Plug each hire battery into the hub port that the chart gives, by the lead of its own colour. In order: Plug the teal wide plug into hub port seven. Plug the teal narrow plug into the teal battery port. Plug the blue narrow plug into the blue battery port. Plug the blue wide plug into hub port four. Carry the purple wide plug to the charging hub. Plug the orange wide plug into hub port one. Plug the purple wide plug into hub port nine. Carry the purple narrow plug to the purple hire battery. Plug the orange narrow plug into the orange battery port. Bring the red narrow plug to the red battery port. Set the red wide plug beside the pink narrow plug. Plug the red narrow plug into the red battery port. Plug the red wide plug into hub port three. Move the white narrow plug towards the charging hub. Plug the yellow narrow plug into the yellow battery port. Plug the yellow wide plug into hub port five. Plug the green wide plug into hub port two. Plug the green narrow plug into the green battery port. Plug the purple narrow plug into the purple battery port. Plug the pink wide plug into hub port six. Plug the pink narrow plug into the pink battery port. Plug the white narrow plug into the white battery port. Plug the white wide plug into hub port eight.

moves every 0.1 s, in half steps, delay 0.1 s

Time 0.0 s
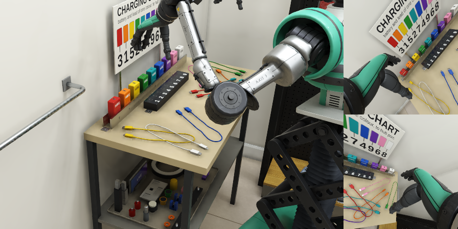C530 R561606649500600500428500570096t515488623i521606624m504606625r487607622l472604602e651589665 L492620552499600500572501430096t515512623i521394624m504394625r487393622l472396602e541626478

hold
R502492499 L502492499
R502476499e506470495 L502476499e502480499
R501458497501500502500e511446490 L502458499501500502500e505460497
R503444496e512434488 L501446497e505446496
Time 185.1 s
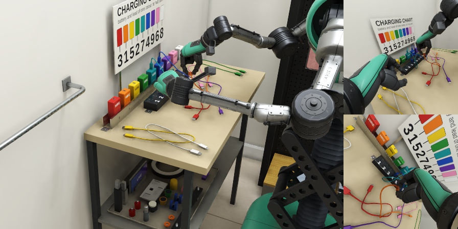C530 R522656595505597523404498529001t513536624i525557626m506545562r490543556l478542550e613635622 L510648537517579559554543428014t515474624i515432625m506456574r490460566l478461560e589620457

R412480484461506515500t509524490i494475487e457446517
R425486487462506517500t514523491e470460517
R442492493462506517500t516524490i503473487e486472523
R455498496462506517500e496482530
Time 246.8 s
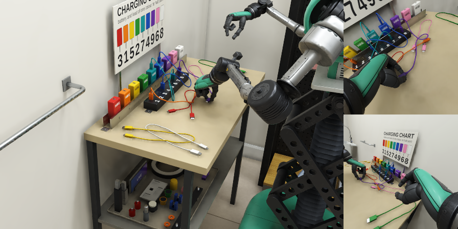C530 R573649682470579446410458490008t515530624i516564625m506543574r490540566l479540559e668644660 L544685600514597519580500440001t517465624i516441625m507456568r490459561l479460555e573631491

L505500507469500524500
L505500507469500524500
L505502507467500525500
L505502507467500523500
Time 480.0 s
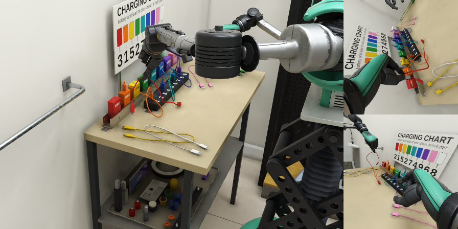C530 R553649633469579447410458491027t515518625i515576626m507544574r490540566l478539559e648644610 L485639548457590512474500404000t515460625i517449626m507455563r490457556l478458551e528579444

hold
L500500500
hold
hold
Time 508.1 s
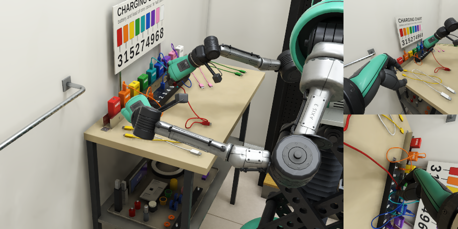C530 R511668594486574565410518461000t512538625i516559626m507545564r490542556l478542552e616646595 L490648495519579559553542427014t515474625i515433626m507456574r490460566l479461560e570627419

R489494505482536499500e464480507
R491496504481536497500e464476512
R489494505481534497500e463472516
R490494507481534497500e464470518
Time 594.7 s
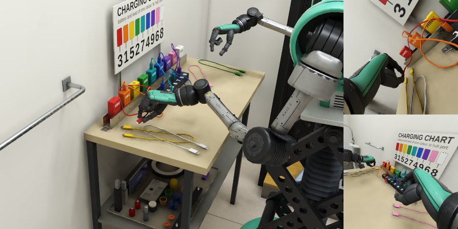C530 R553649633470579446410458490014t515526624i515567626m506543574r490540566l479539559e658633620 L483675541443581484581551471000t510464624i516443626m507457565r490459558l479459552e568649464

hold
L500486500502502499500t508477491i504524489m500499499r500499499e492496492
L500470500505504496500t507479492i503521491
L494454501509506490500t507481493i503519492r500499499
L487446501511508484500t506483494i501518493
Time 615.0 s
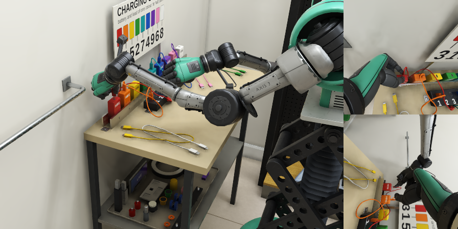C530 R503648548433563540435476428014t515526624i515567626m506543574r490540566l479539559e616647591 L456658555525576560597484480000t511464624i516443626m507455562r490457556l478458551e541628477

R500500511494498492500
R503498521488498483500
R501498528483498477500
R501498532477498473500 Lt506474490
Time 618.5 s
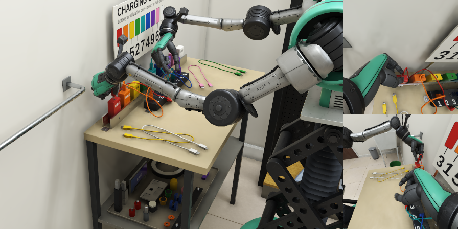C530 R508651587543576451425500434014t515526624i515567626m506543574r490540566l479539559e583610604 L456658555523576561597485481000t509464624i516443626m507455562r490457556l478458551e541629477

L502504499
L500504500
hold
L500504500
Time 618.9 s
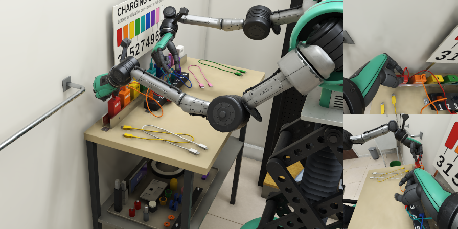C530 R508651587543576451425500434014t515526624i515567626m506543574r490540566l479539559e583610604 L457659555519575563598488485000t509464624i516443626m507455562r490457556l478458551e543632475

L500504500
L503504501
L503506501
hold
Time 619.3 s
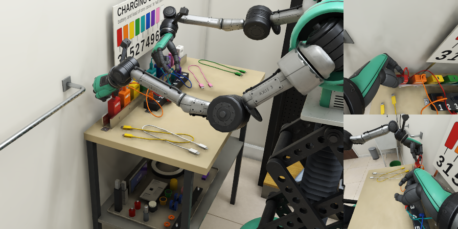C530 R508651587543576451425500434014t515526624i515567626m506543574r490540566l479539559e583610604 L457659555519575563598488485000t509464624i516443626m507455562r490457556l478458551e543632475

L500508500
L502508499t509475490
L503508501
hold
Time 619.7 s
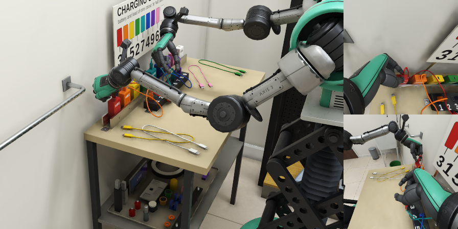C530 R508651587543576451425500434014t515526624i515567626m506543574r490540566l479539559e583610604 L457659555519575563598488485000t509464624i516443626m507455562r490457556l478458551e544632475

hold
hold
L502508499
hold
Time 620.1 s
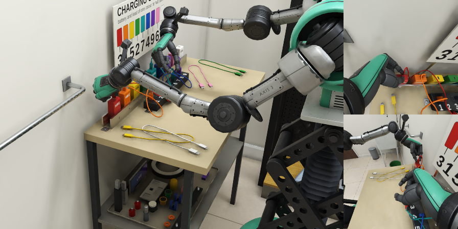C530 R508651587543576451425500434014t515526624i515567626m506543574r490540566l479539559e583610604 L457660555519575563598489485000t510464624i516443626m507455562r490457556l478458551e544632475

hold
hold
Lt509466484i507532483
Lt509464482i507534481
Li507534480
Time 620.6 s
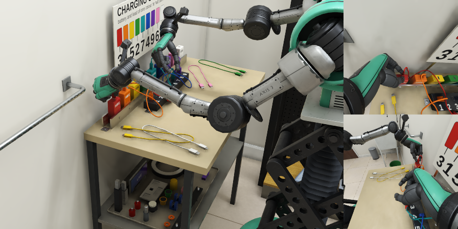C530 R508651587543576451425500434014t515526624i515567626m506543574r490540566l479539559e583610604 L457660555519575563598489485000t510464624i516444626m507455562r490457556l478458551e544632475

hold
L501510502
L502510504
L501512502t514464482i506532482
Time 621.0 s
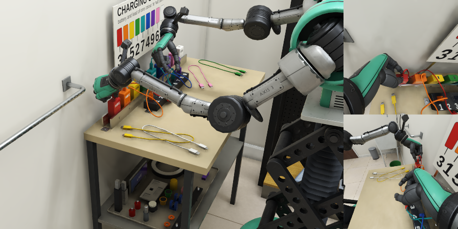C530 R508650587543576451425500434014t515526624i515567626m506543574r490540566l479539559e583610604 L457660555519575563598488485000t506463623i517445625m507455562r490457556l478458551e544632475

hold
hold
L501514502
hold
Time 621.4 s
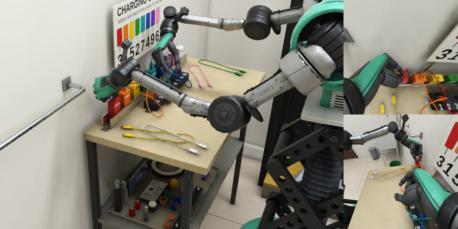C530 R508650587543576451425500434014t515526624i515567626m506543574r490540566l479539559e583610604 L457660555519575563598488485000t506463623i517445625m507455562r490457556l478458551e544632475

hold
Lt516464482
hold
hold
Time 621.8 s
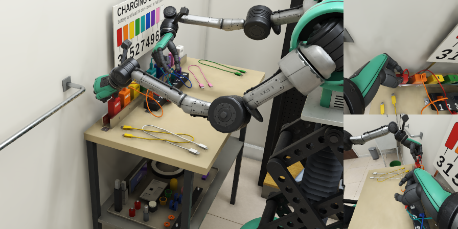C530 R508650587543576451425500434014t515526624i515567626m506543574r490540566l479539559e583610604 L457660555519575564598489485000t507463623i517445625m507455562r490457556l478458551e544632475

L501514502
hold
hold
L501512502496490495500
L501508502494480492500e502502499
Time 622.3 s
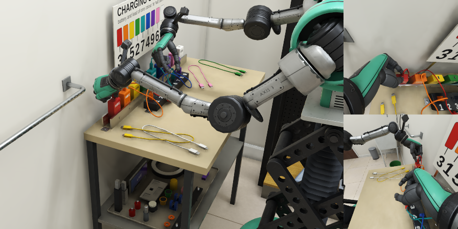C530 R508650587543576451425500434014t515526624i515567626m506543574r490540566l479539559e583610604 L457660555519575564598489485000t507463624i517445625m507455562r490457556l478458551e544632475

L502506504496476491500t516463481i506532482
L499504503496478491500
L499502503498486495500
hold
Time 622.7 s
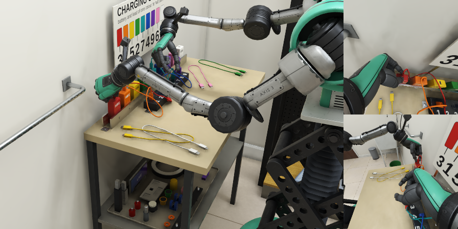C530 R508651587543576451425500434014t515526624i515567626m506543574r490540566l479539559e583610604 L457660555514576564598483500000t507463623i517445625m507455562r490457556l478458551e544632476

L500502500
hold
L498504501t517463481
L499506503
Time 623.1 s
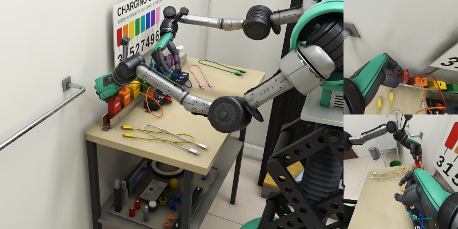C530 R508651587543576451425500434014t515526624i515567626m506543574r490540566l479539559e583610604 L457660555513576564598482502000t507463623i517445625m507455562r490457556l478458551e544633476

L501506502
L500508500
L500508500499500498500
hold
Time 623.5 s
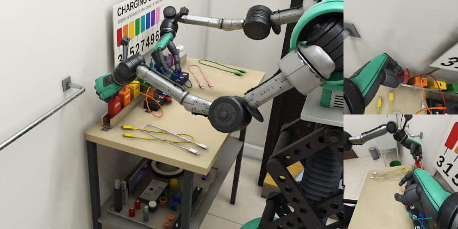C530 R508651587543576451425500434014t515526624i515567626m506543574r490540566l479539559e583610604 L457660555512576564598482502000t509464624i517444626m507455562r490457556l478458551e544633476

hold
hold
hold
L503508501
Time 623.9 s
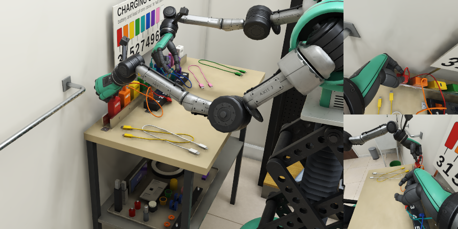C530 R508651587543576451425500434014t515526624i515567626m506543574r490540566l479539559e583610604 L456660555513576564598482502000t511464624i517444626m507455562r490457556l478458551e544632476

L501510502
hold
L503512501
hold
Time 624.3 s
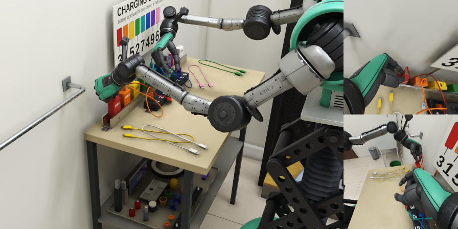C530 R508651587543576451425500434014t515526624i515567626m506543574r490540566l479539559e583610604 L456660555513576564598482502000t512464624i517444626m507455562r490457556l478458551e544632476

L503514501
hold
hold
hold
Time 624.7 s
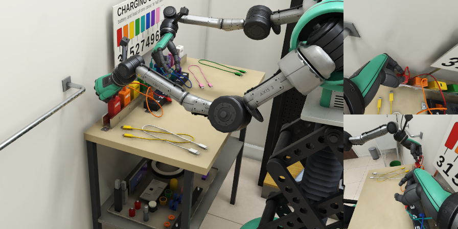C530 R508651587543576451425500434014t515526624i515567626m506543574r490540566l479539559e583610604 L456660555513576564598482502000t513464624i517444626m507455562r490457556l478458551e544632476

hold
hold
Lt510463480
hold
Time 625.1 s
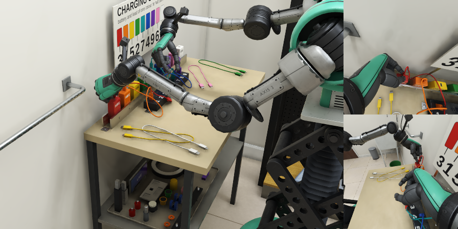C530 R508651587543576451425500434014t515526624i515567626m506543574r490540566l479539559e583610604 L456660555513576564598482502000t514464624i517444626m507455562r490457556l478458551e544632476

hold
L503512501499506503500
L502512499500514504500t509463481
L504512498502516504500
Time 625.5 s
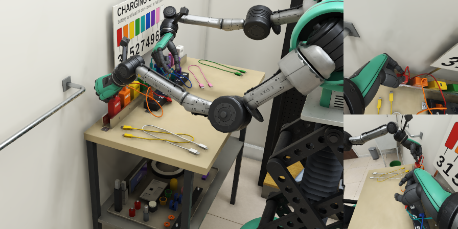C530 R508651587543576451425500434014t515526624i515567626m506543574r490540566l479539559e583610604 L456660555513576564598482502000t514464624i517444626m507455562r490457556l478458551e544632476

L504512500502516504500
L503512503501510502500
hold
L504512500499502498500t507463481
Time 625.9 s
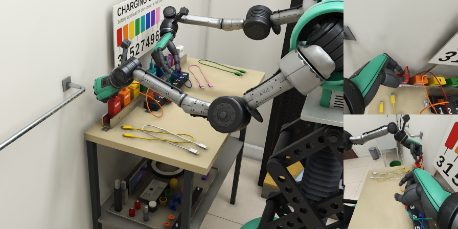C530 R508651587543576451425500434014t515526624i515567626m506543574r490540566l479539559e583610604 L456660555516575564599487491000t514464624i517443626m507455562r490457556l478458551e544632475

hold
hold
L503512501
hold
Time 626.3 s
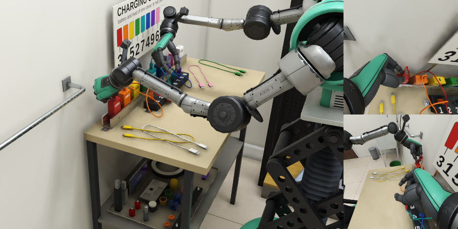C530 R508651587543576451425500434014t515526624i515567626m506543574r490540566l479539559e583610604 L457660555517575564599487490000t513464624i517443626m507455562r490457556l478458551e544632475

hold
L504512500498504501500i507534480
L504512500499510503500
L504512500502512504500
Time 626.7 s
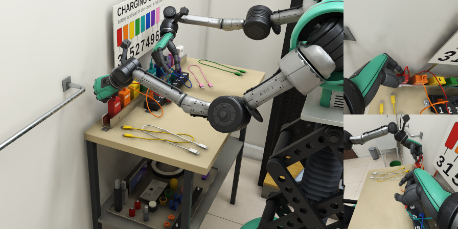C530 R508651587543576451425500434014t515526624i515567626m506543574r490540566l479539559e583610604 L457660555517575564599487490000t513464624i517443626m507455562r490457556l478458551e544632475

L504514500501512502500
L504514500500508500500t507464481
hold
hold
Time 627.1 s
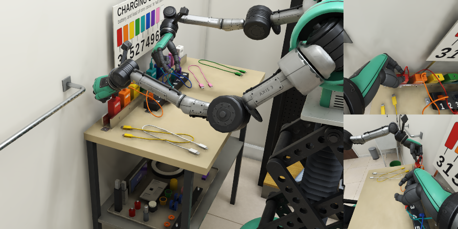C530 R508651587543576451425500434014t515526624i515567626m506543574r490540566l479539559e583610604 L457660555519575563598490481000t512464624i516443626m507455562r490457556l478458551e543631475

hold
hold
hold
hold
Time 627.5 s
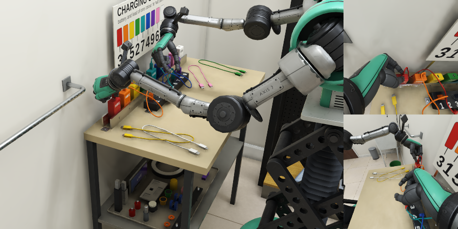C530 R508650587543576451425500434014t515526624i515567626m506543574r490540566l479539559e583610604 L457660555520575563598490481000t510464624i516444625m507455562r490457556l478458551e543631474

L504516498
L504518498
L504520498
hold
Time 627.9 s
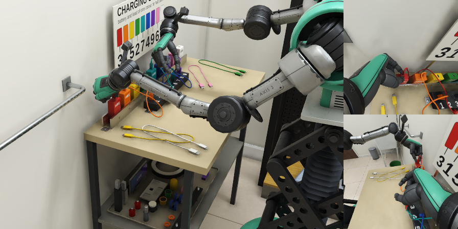C530 R508650587543576451425500434014t515526624i515567626m506543574r490540566l479539559e583610604 L457660555519575563598490481000t510464624i516444625m507455562r490457556l478458551e543632474

hold
hold
hold
hold
L503520501497498499500
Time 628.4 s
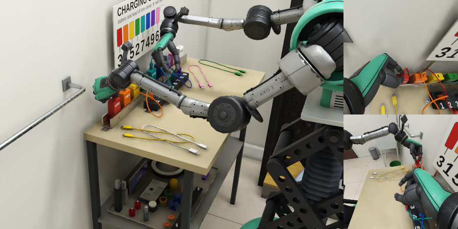C530 R508650587543576451425500434014t515526624i515567626m506543574r490540566l479539559e583610604 L457660554519575564598491481000t510464624i516444625m507455562r490457556l478458551e543632474

L503520503
L503518503497496497500
L503518503498496496500
hold
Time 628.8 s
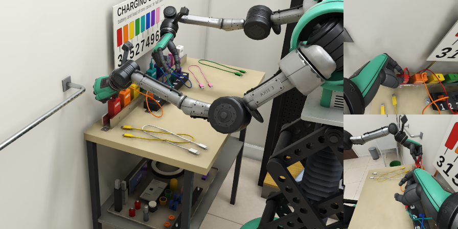C530 R508650587543576451425500434014t515526624i515567626m506543574r490540566l479539559e583610604 L457660554518575564598491483000t509464624i516444625m507455562r490457556l478458551e544632474

hold
L503518503497500499500
hold
hold
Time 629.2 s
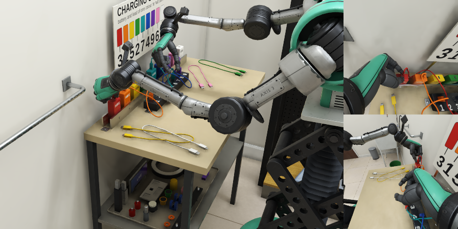C530 R508650587543576451425500434014t515526624i515567626m506543574r490540566l479539559e583610604 L457660555517575564598490485000t509464624i516444625m507455562r490457556l478458551e544632474

hold
hold
L502520504
hold
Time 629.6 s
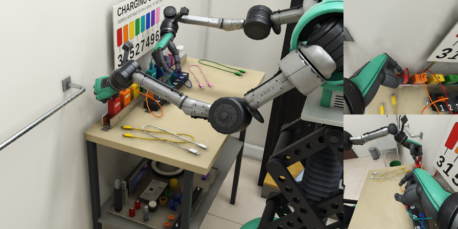C530 R508650587543576451425500434014t515526624i515567626m506543574r490540566l479539559e583610604 L457660555517575564598491485000t509464624i516444625m507455562r490457556l478458551e544632474

L502520504t511463482i507533482
hold
hold
hold
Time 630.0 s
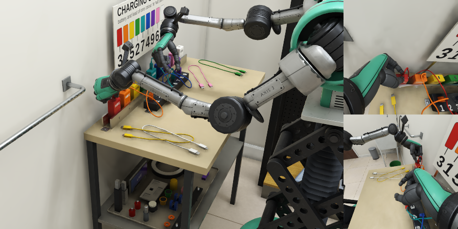C530 R508650587543576451425500434014t515526624i515567626m506543574r490540566l479539559e583610604 L457661555517575564598491485000t510464624i516444625m507455562r490457556l478458551e544632475

hold
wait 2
L501522502
hold
L503524501
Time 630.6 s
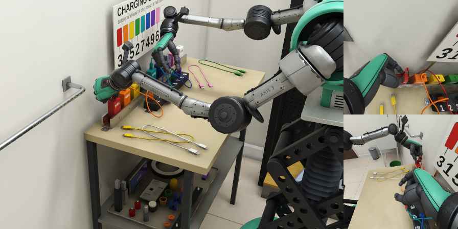C530 R508650587543576451425500434014t515526624i515567626m506543574r490540566l479539559e583610604 L457661555517575564598491485000t510464624i516445625m507455562r490457556l478458551e544632475

L502524504
hold
hold
L503524501
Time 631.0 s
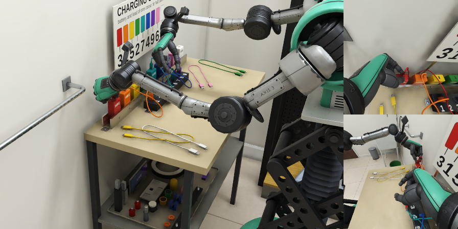C530 R508650587543576451425500434014t515526624i515567626m506543574r490540566l479539559e583610604 L457661555517575564598491485000t510465624i516445625m507455562r490457556l478458551e544632475

hold
hold
hold
L501522502t511458477i508536478
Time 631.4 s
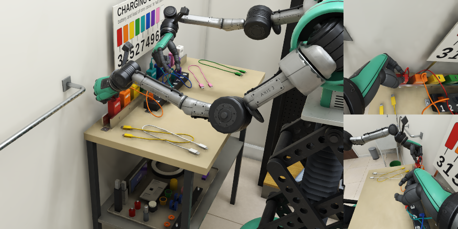C530 R508650587543576451425500434014t515526624i515567626m506543574r490540566l479539559e583610604 L457661555517575564598491485000t510465624i516445625m507455562r490457556l478458551e544632475

L500522500t511457476i508537477
L500522500
L500524500
hold
